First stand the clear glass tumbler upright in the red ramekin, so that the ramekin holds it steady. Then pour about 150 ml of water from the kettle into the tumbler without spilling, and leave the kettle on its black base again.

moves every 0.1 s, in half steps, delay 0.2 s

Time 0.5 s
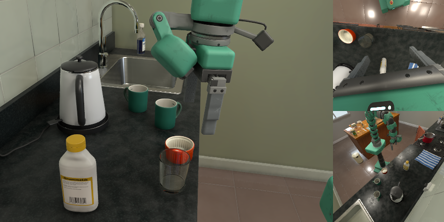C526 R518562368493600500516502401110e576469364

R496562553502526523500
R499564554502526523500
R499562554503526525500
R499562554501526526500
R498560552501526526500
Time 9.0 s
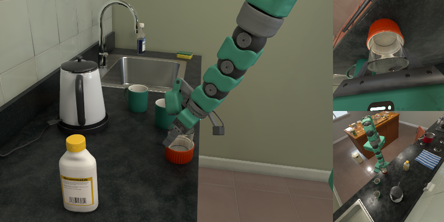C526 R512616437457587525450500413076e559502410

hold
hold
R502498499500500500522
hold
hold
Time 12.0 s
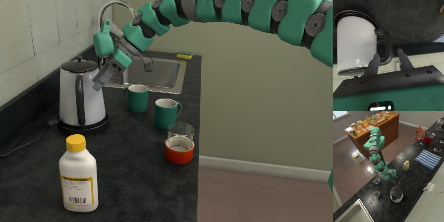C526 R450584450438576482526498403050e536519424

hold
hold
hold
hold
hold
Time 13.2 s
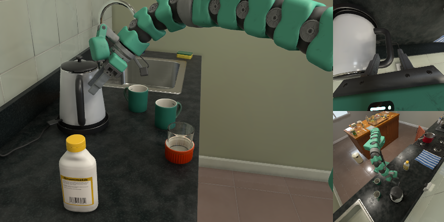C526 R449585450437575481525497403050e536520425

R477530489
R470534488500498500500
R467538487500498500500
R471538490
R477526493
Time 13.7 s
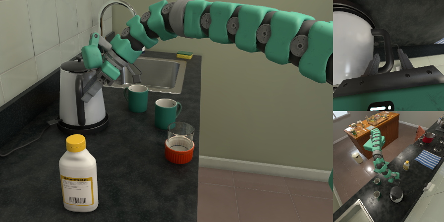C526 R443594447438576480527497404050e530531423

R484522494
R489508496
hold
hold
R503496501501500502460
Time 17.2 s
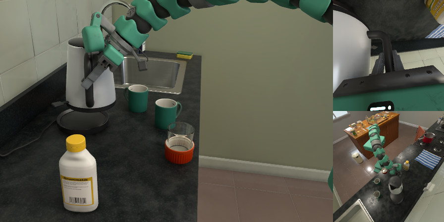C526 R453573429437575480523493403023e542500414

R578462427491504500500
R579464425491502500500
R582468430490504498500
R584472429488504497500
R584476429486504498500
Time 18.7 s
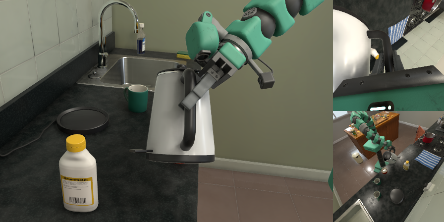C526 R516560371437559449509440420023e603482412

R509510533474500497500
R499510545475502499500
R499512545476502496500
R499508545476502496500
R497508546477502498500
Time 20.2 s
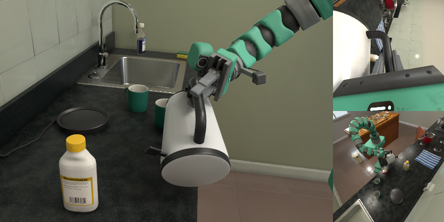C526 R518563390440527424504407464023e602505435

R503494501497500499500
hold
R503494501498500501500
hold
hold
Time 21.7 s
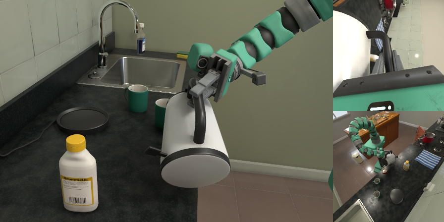C526 R518563390440526424504406466023e602505436

hold
hold
hold
hold
hold
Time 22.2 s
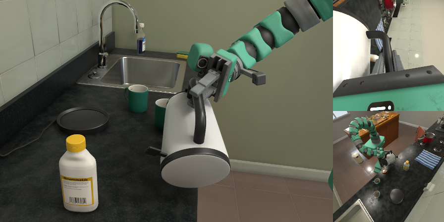C526 R518563390440526424504406465023e602505436

hold
hold
hold
hold
hold
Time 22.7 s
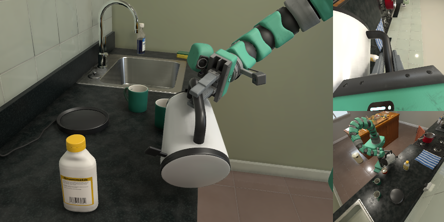C526 R518563390440526424504406465023e602505436

hold
hold
hold
hold
R498490505494500501500
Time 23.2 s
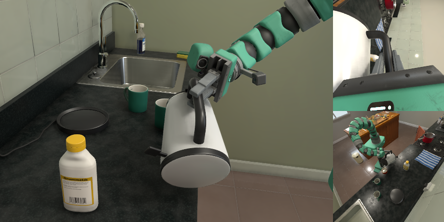C526 R518563390440526424504406465023e602505436

R494488512491498500500
R493488514489498501500
R495484513489500501500
R499484512491502500500
R500486509493500499500
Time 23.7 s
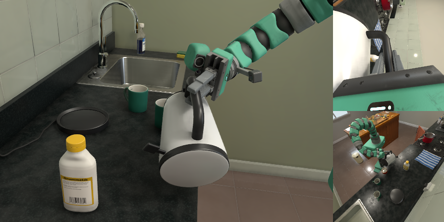C526 R516562393441520422504404472023e599507437

R500488509492500502500
R500488509492500502500
R501488511493500499500
R501488511493500499500
R500488509491502500500
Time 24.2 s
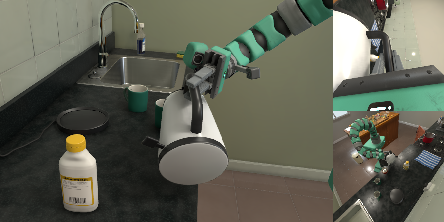C526 R516560396441516421503403478023e598508438

R501486506491500500500
R503486507491500500500
R502486508492500502500
R502486508492500502500
R500488509493500499500
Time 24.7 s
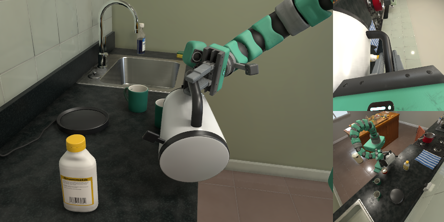C526 R516558398441512420503401484023e598510440

R498488510493500499500
R500486509491500500500
R500486509
R502486508492502502500
hold
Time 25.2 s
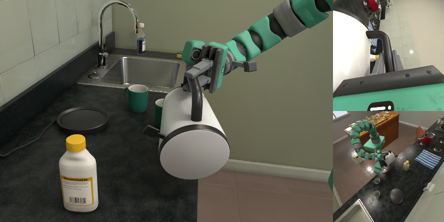C526 R516557401441508419502401488023e597511441

R501492502496500500500
hold
hold
R502494499496500500500
hold
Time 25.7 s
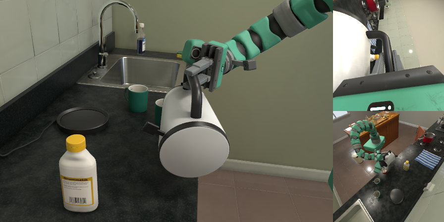C526 R516556401441507420502401490023e597511441

hold
R502492499
hold
hold
hold
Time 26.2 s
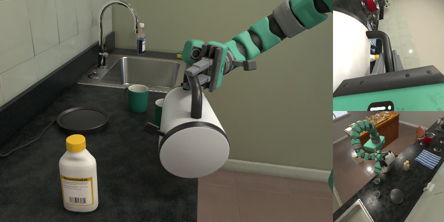C526 R516556401441507419502400490023e597511441

hold
R503496496500500500500
R504500489503500501500
R504504480508500503500
R505510473512500501500
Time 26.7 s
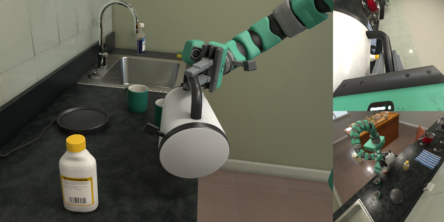C526 R516557400441509420502401488023e598511440

R506512471515500499500
R508514470515498499500
R506508480512498501500
R504502489
R504496494502500499500
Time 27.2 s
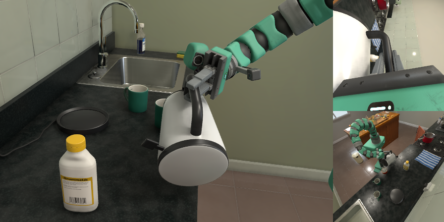C526 R516562393441520422504404473023e600508437

hold
R503492501
hold
hold
R502494499
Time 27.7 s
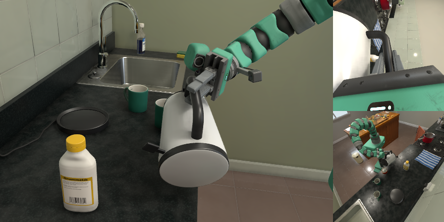C526 R516562392441521422503404472023e600507437

hold
hold
hold
hold
hold
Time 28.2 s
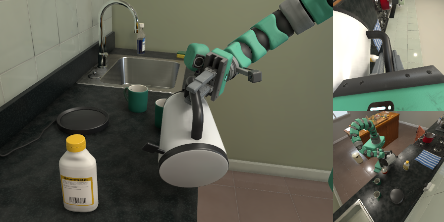C526 R516562392441521422503404472023e600507437

hold
hold
hold
hold
hold
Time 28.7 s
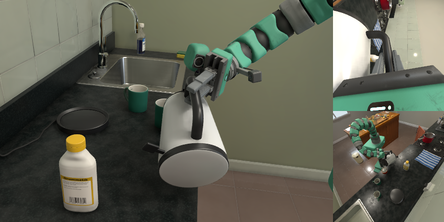C526 R516562392441521422503404472023e600507437

hold
hold
hold
hold
hold
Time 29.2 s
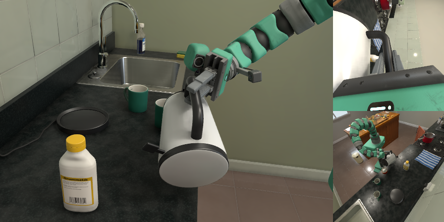C526 R516562392441521422503404472023e600507437

hold
hold
R501492506496500500500
R501490511494500501500
R498490514491500500500
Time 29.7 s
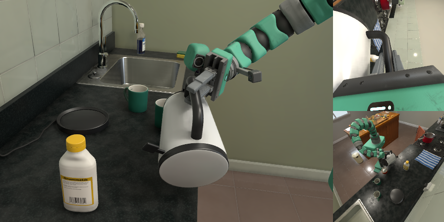C526 R516562393441520422503404473023e599508437

R498488514489500501500
R499488516489500501500
R501488515491500500500
R500486513488500499500
R499484512488500499500
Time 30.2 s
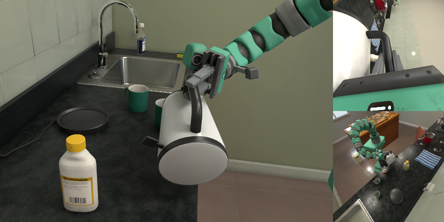C526 R516560397441515420503402480023e598510439

R499484512489502501500
R500482513489502501500
R501484515489500501500
R499484516489500501500
R500484513489500501500
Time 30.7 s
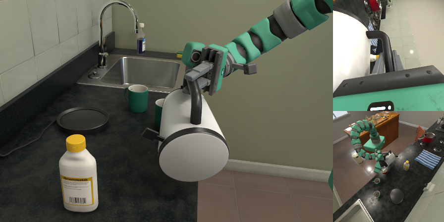C526 R515558400442509419502401488023e597512440

R501486511491500500500
hold
R500492500496502500500
hold
R503492501496500500500
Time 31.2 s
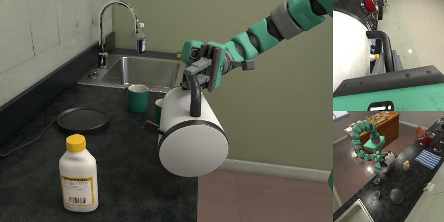C526 R515556403441505419502400492023e597513441

R503494501
hold
hold
hold
hold
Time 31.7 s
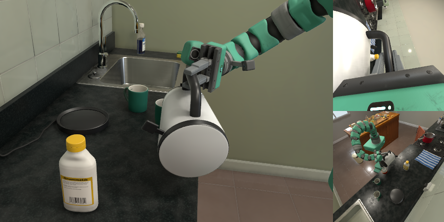C526 R515556403441505419502400493023e597513441

hold
hold
hold
R502496495500500500500
R503500488503500501500
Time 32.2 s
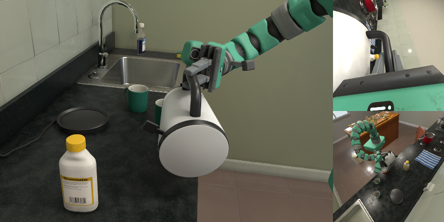C526 R515556403441505419502400493023e597513441

R505508478510500502500
R506514471516500501500
R506512466518498500500
R507514468518498500500
R506510475512498501500
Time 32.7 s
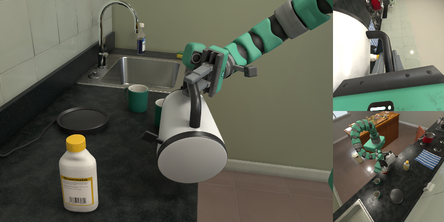C526 R516560397441515421503402479023e599510439

R504504485507500501500
Re498484496
R504494498
hold
R502494499500500500500
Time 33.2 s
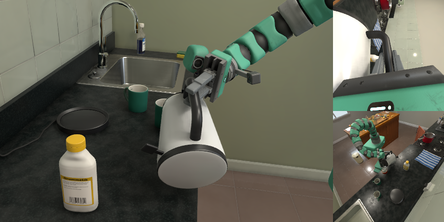C526 R516563393441520422504404472023e599509437

hold
hold
hold
hold
hold
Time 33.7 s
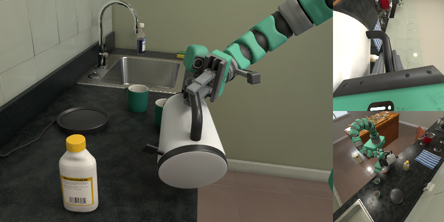C526 R516563393441521422504404472023e599508437

hold
hold
hold
hold
hold
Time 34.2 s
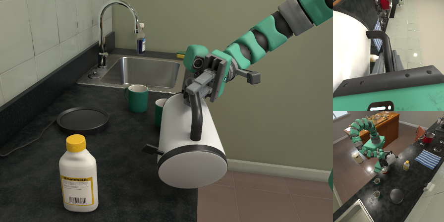C526 R516563392441521422504404472023e599508437

hold
hold
hold
hold
hold
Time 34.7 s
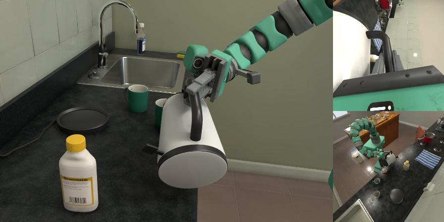C526 R516563392441521422504404472023e599508437

hold
hold
hold
hold
hold
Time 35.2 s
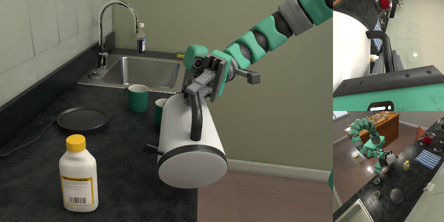C526 R516563392441521422504404472023e599508437

hold
hold
hold
hold
hold
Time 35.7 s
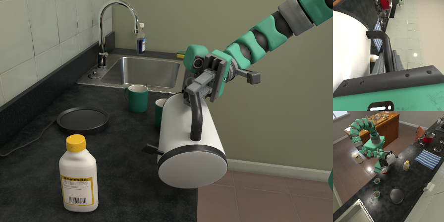C526 R516563392441521422504404472023e599508437

hold
hold
hold
hold
hold
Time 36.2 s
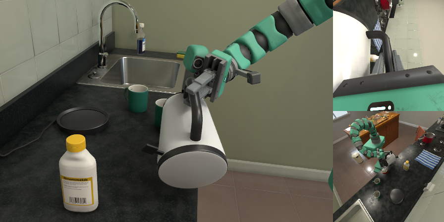C526 R516563392441521422504404472023e599508437

hold
hold
hold
hold
hold
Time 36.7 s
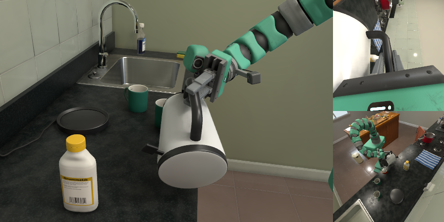C526 R516563392441521422504404472023e599508437

hold
hold
hold
hold
hold
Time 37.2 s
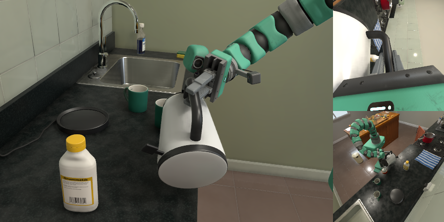C526 R516563392441521422504404472023e599508437

hold
hold
hold
hold
hold
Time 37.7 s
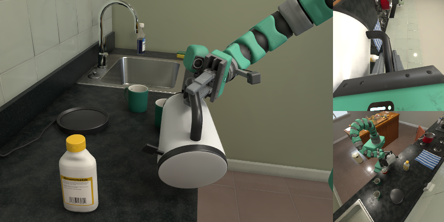C526 R516563392441521422504404472023e599508437

hold
hold
hold
R503496496503500501500
R503496488505500502500
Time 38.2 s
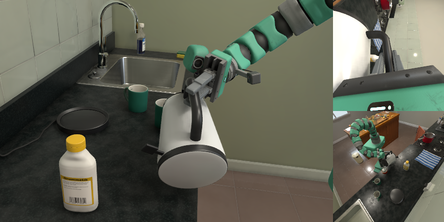C526 R516563392441521422504404472023e599508437

R506498475512500501500
R507500463518500500500
R507496455525500501500
R510492447530498503500e508454461
R511484444533498504500e511442453
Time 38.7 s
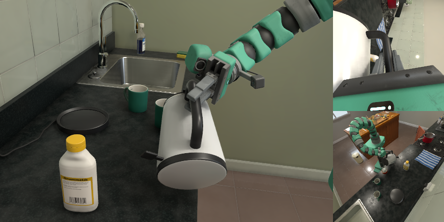C526 R517564385440532427505410456023e602503432

R510478447533498504500
R506474453532498502500
R501476460533498504500
R484480485536498505500
R466484507534496506500
